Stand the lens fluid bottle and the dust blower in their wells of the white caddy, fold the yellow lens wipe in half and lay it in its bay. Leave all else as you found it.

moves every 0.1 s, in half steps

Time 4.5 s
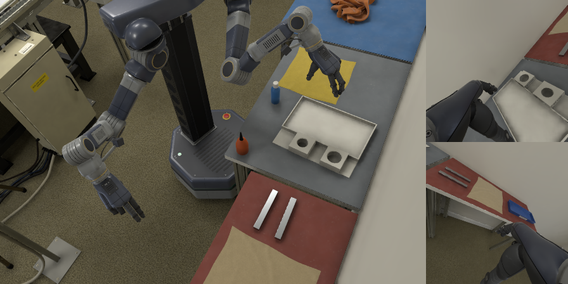C556 R405752364500600500567500426096t515488623i523606624m506606625r490540566l478539560e378749440 L567737459507600494432509573096t515512623i523394624m506394625r490460566l479461560e494741487

L527440503485498485500e541506501
L524432504484498482500e548504502
L522426505484498477500e550508505
L519424506483498475500e557510510
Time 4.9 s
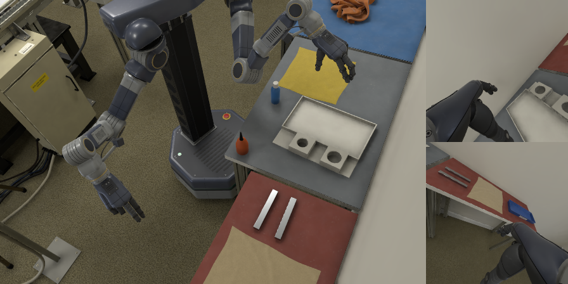C556 R405752365500600500567500426096t515488623i523606624m506606625r490540566l478539560e378749440 L572724458519597485432524570096t515512623i523394624m506394625r490460566l479461560e505742487

L515422507485500476500e562506513
L508424506485504474500e566506519
L500430504488506473500e568510524
L492438503493506473500e568510529
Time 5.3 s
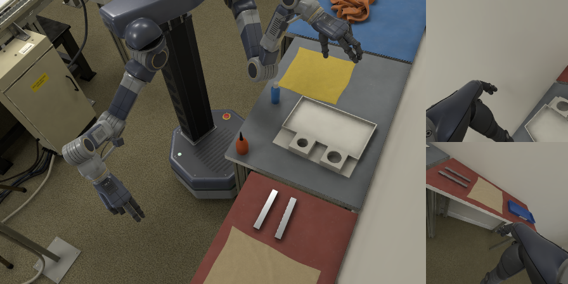C556 R405752365500600500567500426096t515488623i523606624m506606625r490540566l478539560e378749440 L576705459540588473442547567096t515512623i523394624m506394625r490460566l479461560e519744491

L484446502495508472500e570508534
L477458498499512473500e571508538
L468470494500516476500e571504543
L455482493500520480500e572502550
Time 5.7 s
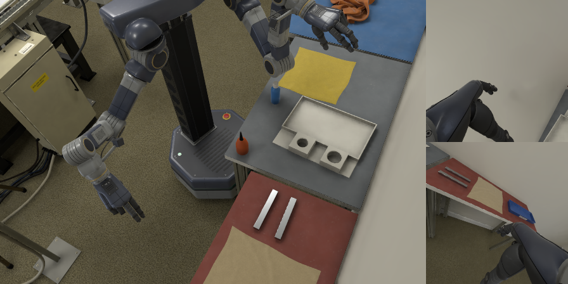C556 R405752365500600500567500426096t515488623i523606624m506606625r490540566l478539560e378749440 L571695457554578468459558570096t515512623i523394624m506394625r490460566l479461560e535745500

L442494492502526486500e572496554
L432506496503532493500e573490561
L427518502503534499500e573484568
L429528507504530506500e571476571
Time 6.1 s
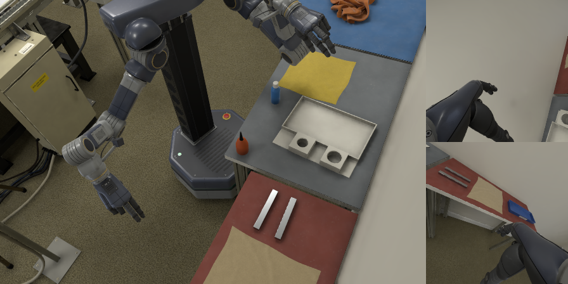C556 R405752364500600500567500426096t515488623i523606624m506606625r490540566l478539560e378749440 L557696455552574458479558578096t515512623i523394624m506394625r490460566l479461560e551743513

L436538515507524514500e568470574
L444550523511520518500e560466577
L450564532519516522500e552466580
L456574539523510526500e543466581
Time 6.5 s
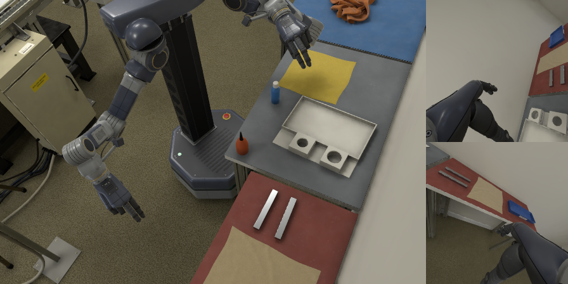C556 R405752365500600500567500426096t515488623i523606624m506606625r490540566l478539560e378749440 L543708460536584459485548586096t515512623i523394624m506394625r490460566l479461560e565736530

L463578547525504527500e534468576
L470578552527500528500e526472573
L475574555529496528500e520474568
L477568556528494526500e512474560
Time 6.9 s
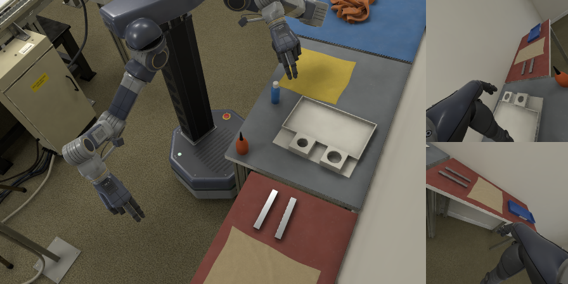C556 R405752365500600500567500426096t515488623i523606624m506606625r490540566l478539560e378749440 L535726471518596478477526594096t515512623i523394624m506394625r490460566l479461560e571730546

L480560555525492522500e510478555
L484550550522492519500e506482544
L487538543519492515500e504486535
L490528533514494513500e501490527
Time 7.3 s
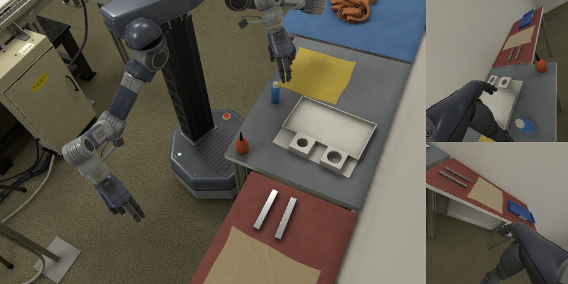C556 R405752365500600500567500426096t515488623i523606624m506606625r490540566l478539560e378749440 L531738482504600496469505595096t515512623i523394624m506394625r490460566l479461560e572726557

L493518521509496509500e503494519
L497508512
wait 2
L501498503500500500500
hold
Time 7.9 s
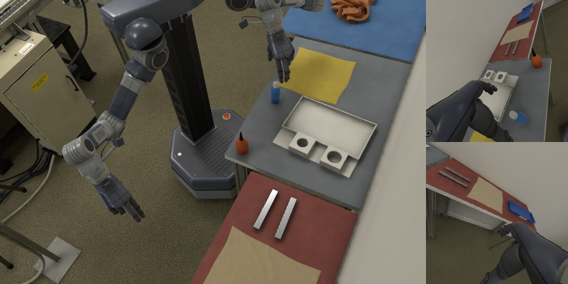C556 R405752365500600500567500426096t515488623i523606624m506606625r490540566l478539560e378749440 L530741485500600500467500595096t515512623i523394624m506394625r490460566l479461560e572725559

R504498506 L499500502t500498501i500503501m500501500
R514496513500498500500 L499502502t500493502i500506502m500504501r500499499l500499498
R529494524500496500500t500502501i501499501m500498500 L501504503t500496501i500504501m500505500r500499500l500499500
R548494539500494500500 L500506504t500495501m500501500
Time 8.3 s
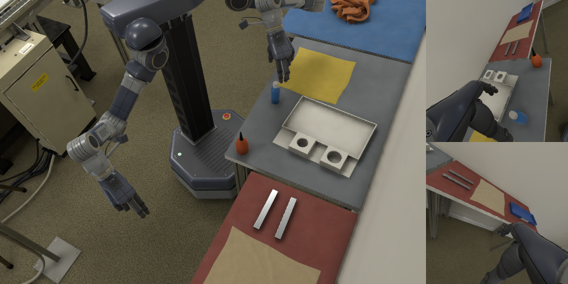C556 R410751368500600500568500427096t515489623i524605624m506605625r490540566l478539560e378750441 L530742485500600500467500595093t515507624i523400626m506398626r490459566l478461559e572725559

R567492552500492500500i500496501m500499500 L500506504t500487502i500505501m500505500r500500499l501500499
R578490557500490500500t500501500i500499500m500498500 L501504503t500498500i501502500m501500500r500501500l501500500
R580490560500488500500t500504501m500499500e517514501 L499506502t500491501i500505501m500506500r500500499l500500499
R582492561500490500500t500509502i500501499m500497500r500500499l500501499e516512498 L499506502t500504499i500499499m500502500r500500501l500500501
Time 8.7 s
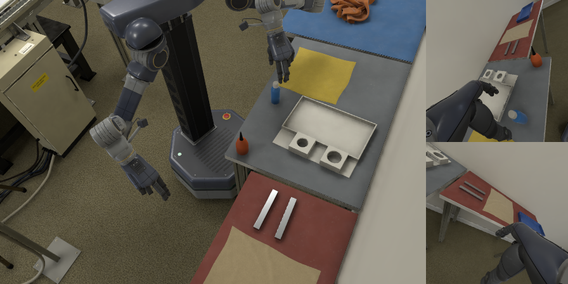C556 R427749380499600500574500432094t515492624i523599626m506604625r490540566l478539560e382754442 L530743485500600500467500595081t515499626i524403626m506401626r490460565l479461559e572726560

R582490561501490498500t500503501m501500500r499500500e518510495 L498506504t500500499i500502499m500504500
R582490561501488498500t500508502m500496501r500500499e506496492 L498506504t500501499m500504500
R580490560500488500500t500499499i500505498m500497500r500500501l501500500e504490486 L499508502t500498500i500504500m500504500
R580490560500490500500i501503498m500496500e505486480 L499508502t500496500i500505500m500504500
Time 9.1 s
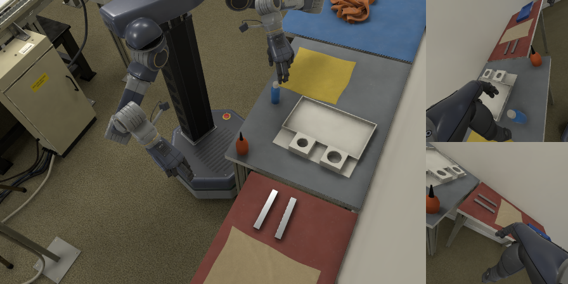C556 R445748393499600500579500439085t515498625i523596627m506600626r490540566l479539559e384754440 L530745485500600500467500595078t515500625i523406625m506406626r490460566l479461560e571728561

R582492561501490498500t500499498i501503498m500496499e504480476 L500508504i500505500m500505500
R580492560501490498500m500497500e516482470 L500508504i500504500m500505500
R580490560501490498500t500502500i500504498m500497500e532486462 L499510502t500497500i500505500m500505500
R582490561500488500500i500504498e543486458 L499514502t499497500i500505500m500505500
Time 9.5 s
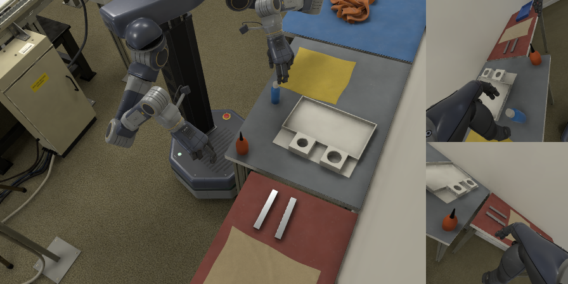C556 R463746406500600500584500445083t515498624i523595627m506596625r490540566l479539559e388751433 L530747486500600500467500595068t515496625i523413625m506412626r490460566l479461560e571729562

R582492561500488500500t500506501i500506499e550482457 L499516502i500505500m500505500
R580490562501490498500t500516501i500502500m500494500r500500498l500500499 L499516502t500497500m500504500
R580490562501490498500t499503500i500501498m500496500r500500499l500499500 L499514502t500497500
R580492560500490500500i500496500m500499500 Lt500497500
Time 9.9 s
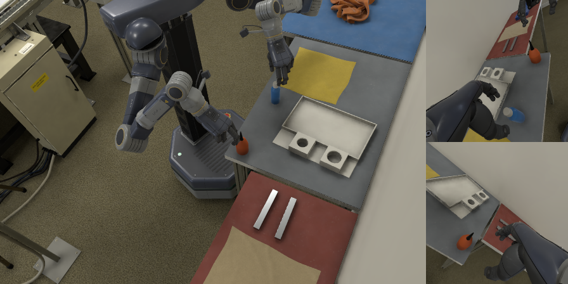C556 R482744420500600500588500452072t515506625i523596627m506592625r490540565l479539559e401746423 L530751486500600500467500595061t515492625i523416625m506416626r490460566l479461560e569732564

R576496556500490500500t500507500i500498500m500495500r500500499l500500499 Lt500499500m500501500
R564504548501492498500t500499500i500502499m500498500r500500501l500500501e556484479 Lt500493500i500505500m500505499r500500498l500500498
R545512536501494498500t500500499i500494499m500497500l500500501 Lt500499500i500501500m500500499r499500500l500501500
R522518519t500503500i500499500m500497500r500500501l501500500 Lt500496500i500502500m500501500
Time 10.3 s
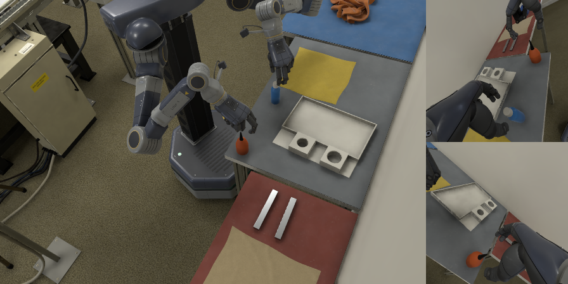C556 R494745428499600500590501457070t515506625i523595626m506589625r490540566l479539560e413743418 L530751486500600500467500595054t515488625i523419626m506419625r490460565l479461559e569732564

R506518507t500499500i500500499m500499500l501500500 Lt500502500i500498500m500497501r500500501l500500501
R499510502i500497500
Ri500498500 Lm500499500
Ri500496500
Rt500506500m500497500r500500499
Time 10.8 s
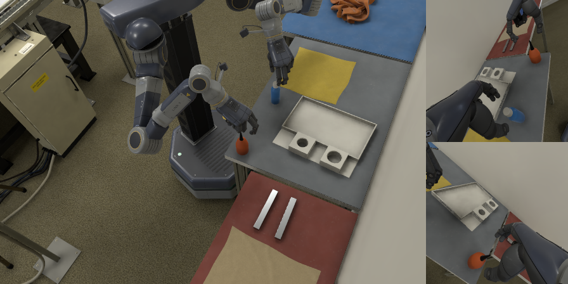C556 R495748429500600500590500457069t515506625i523592626m506588625r490540566l479539560e413745419 L530750486500600500467500595057t515490625i523417626m506417626r490460566l478461560e569732564

Rt501517499i500493500m500491499r500500497l500500498
Rt500499500i501500500m501500500r500501500l500501500
R497498503i501500500m500504500r500500501l500500501 L497498503
Ri500502500l500500501
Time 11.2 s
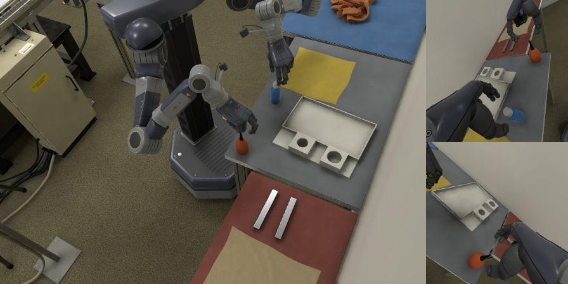C556 R495748429500600500590500457062t515510625i524588626m507586625r490540565l479539559e413745419 L530750486500600500467500594058t515490625i523417625m506417625r490460566l478461560e569732564

R497498501
hold
L499500502
hold
R497510501t500503500i500499500m500498500r500500499 L497508501
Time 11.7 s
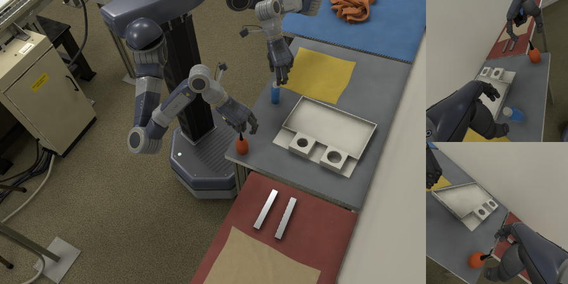C556 R495748429500600500590500457067t515506625i524589626m506588625r490540566l479539559e413745419 L530750486500600500467500595058t515490625i523417625m506417625r490460566l478461560e569732564

R495526502t500500499r500501500 L496518500t500498500i500502500m500502500
R495548502t500501500 L496534500t500496500r500500499l500500499
R497566503t500505500i500497500m500496500r500500498l500500498 L498550499t500498500m500503500r499500500l501500500e482528525
R499574502t500502500i500496500m500498500r500499500l500500501 L498558499t500498500e479530532
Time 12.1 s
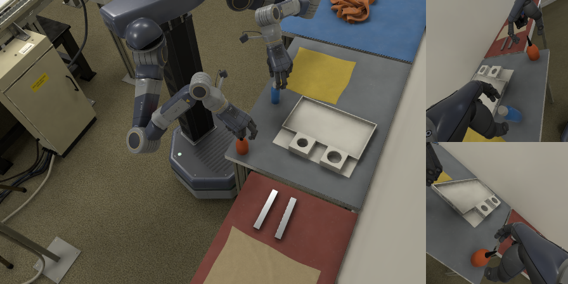C556 R494758429500600500590500457063t515508625i524587626m506586625r490541566l479539559e409752425 L530758486500600500467500595053t515487625i523419626m506419625r490460566l479461559e567737567

R499572502i500501500m500499500l500500501 L499558502t500494499i500504500m500504499r500500498l500500499e476528533
R499556502t500505500i500498500m500497500r500501500l501500500 L499544502t500499500i500501500m500501500r501500500l500501500
R497538501t500501500i500500499m500499500r500501501l501500500 L497528501t500495500i500503500m500503500r500500499l500500499
R497518501t500504500i500497500m500498500r500501499l500500499 L499512502t500501500i500501500m500500501r500500501l500500501
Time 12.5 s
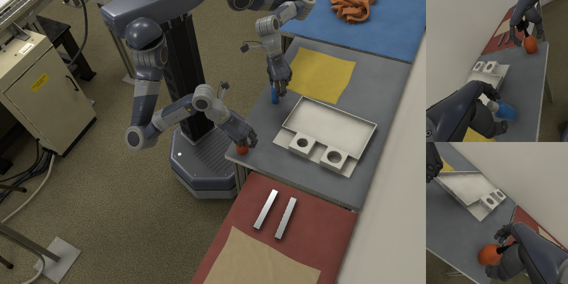C556 R494771429500600500590500457056t515512625i524585625m506583625r490540565l479539559e404760434 L530768486500600500467500595048t515484625i523421626m506421625r490460565l479461559e563742573

Rt500499500i500501500m501500500r500500501l500500501 L499502502
Rt500498500i500499500m500501500 Lm500499500r500500501
Rt500502500i500497500m500497500 Lt500497500i500504500m500504500
Rt500511500i500488500m500488500 Lt500488500i500512500m500513500
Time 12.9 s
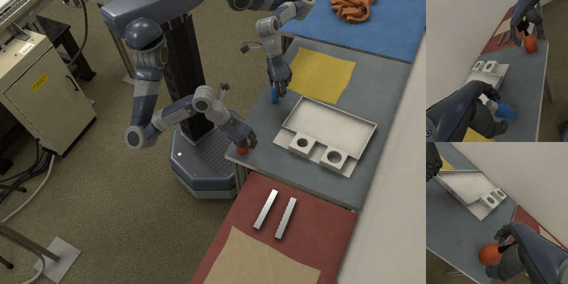C556 R494771429500600500590500457054t515513625i524583625m506581625r490540566l479539560e404760435 L530769486500600500467500595044t515483624i523424626m506424626r490460566l478461560e563742573

R500500500i500488500 Lt500488500i500512500
Rt500511500i500488500m500488500 Lt500497499i500502499m500502499
Rt500499500i500495500m500498500 Lt501495498i500501499m500501498r500500498l501500498
Rm500501500 Lt501492498i500502499m500502498r500500497
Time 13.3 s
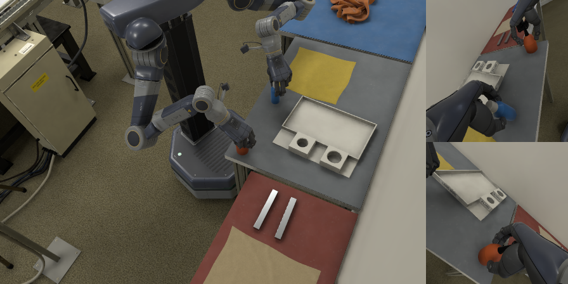C556 R494771429500600500590500457037t515519625i524571626m506572626r490540566l479539560e404760435 L530769486500600500467500595031t515476624i524430625m506430625r490460565l479461559e563742573

Rt500505499m500498499r500500499l500500499 Ll501499497
Rt501511498i500497499m500495499r500500497l500500497 Li499505499m500504499r500500497
Rt500507499m500496499l501500497 Lt500494499r500500497l501500497
Rt500506499i500496499m500495499r500500497 Ll500500498
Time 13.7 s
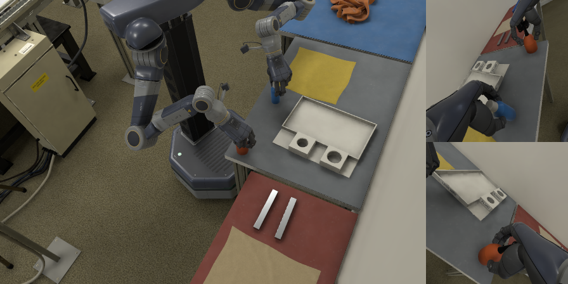C556 R494771429500600500590500457035t515521624i524570625m507571625r490540564l479539557e404760435 L530769486500600500467500595030t515476624i523431625m506431625r490460561l479460556e563742573

Rt500506499r500500497l501500497 Lt500493499r500500497l500500498
Ll500500498
Rt500507499r500500497
R497498501l500501498 Lr500499498l500499498
R497488501r499501498 L499488502
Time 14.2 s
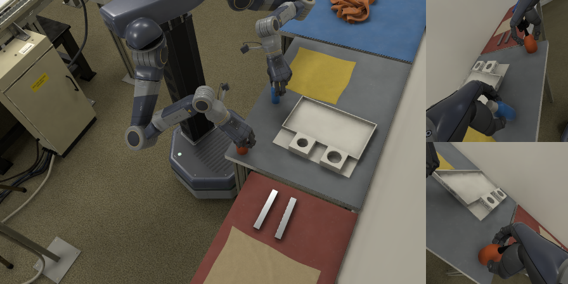C556 R494772429500600500590500457034t515521624i524570625m507571625r491540560l479539555e404760435 L530769486500600500467500595030t515476624i523431625m506431625r490460559l479460553e563742573

R499474502 L500472500
R504454502t501508499r499501498l500501499e519470463 L501448494r500499498l500499499
R510436498l500501499 L504428482500502500500
R539440491r500501499l500501499 L515440452500508500500
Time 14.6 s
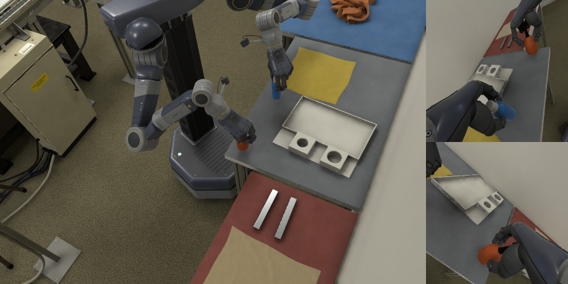C556 R495762429500600500590500457034t515521625i524570625m507571625r490541558l479541553e408754427 L530758484500600500468500595030t515476624i523431625m506431625r490458556l478459552e567737566

R570458485r500501499 L525466421500514500500r499498499e523466434
R582478484l500500499 L532486405500516500500e516474435
R576494486i499496499r500501499 L534496401500516500500e507482435
R555498490t500508498m500495498r500501499 L531498402500514500500e504488438
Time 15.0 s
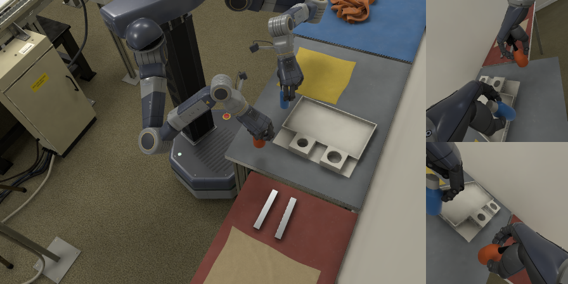C556 R512756425499600501590501457033t515521625i524570625m507571625r490542557l478541552e424746419 L537754464500600501479499598030t515476624i523431625m506431625r490457556l478459551e571731551

R531498494t500509498i499495499m500494498r500501499 L531498402498514499500e500486436
R512500497l500501499 L532500400498516499500e496484435
R503500499 L534502401498516499500e493484433
L531504407498514499500e489486436
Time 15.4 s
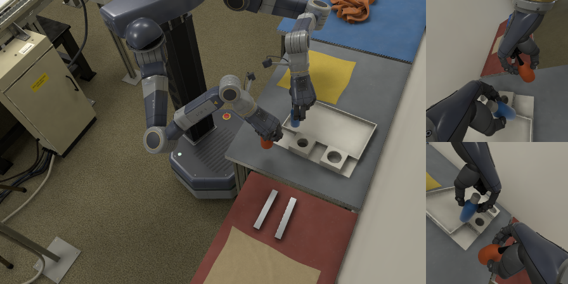C556 R517757424500600500590500457033t515521624i524569625m507570625r490543556l478542551e427744419 L544753442499600501490499600030t515476624i523431625m506431625r490457556l478459551e570727536

L529506416498514499500e485490441
L520514445e488500464
L508524477496504498500e491512485
L502518496e496510498
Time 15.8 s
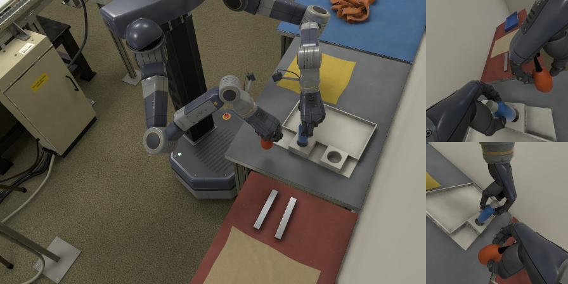C556 R516757424500600500590500457033t515522624i524569625m507570625r490543556l478542551e427745419 L548757428499600501498499600030t515476624i523431625m506431625r490457556l478459551e568726527

hold
L501500503
hold
hold
